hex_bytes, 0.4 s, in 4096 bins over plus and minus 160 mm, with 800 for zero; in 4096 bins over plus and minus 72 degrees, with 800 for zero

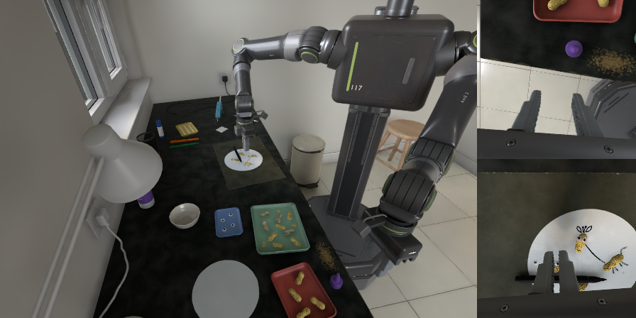R 5 600 950, 0 100 0, 35 0 -94, 6. L 282 529 328, -6 100 -4, -25 2 97, 39. Camera 632, -3 57 82, 100 5 0

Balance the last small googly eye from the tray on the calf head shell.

7F78527E68008039DCEF6800800800800800800A5C
